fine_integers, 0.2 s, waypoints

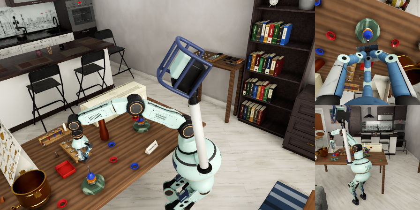R 611 104 262, 1 0 -100, 89 46 1, 10, tips 0 -12 146, 13 7 147, -12 7 147. Base. Camera 178 1176 1230, -3 -85 -52, -100 7 -6
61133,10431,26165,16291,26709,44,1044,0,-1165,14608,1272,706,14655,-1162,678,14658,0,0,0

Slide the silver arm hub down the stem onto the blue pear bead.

61053,10490,25865,16291,26706,47,0,200,-253,14105,-730,-166,13456,529,80,13758,-21,4,1
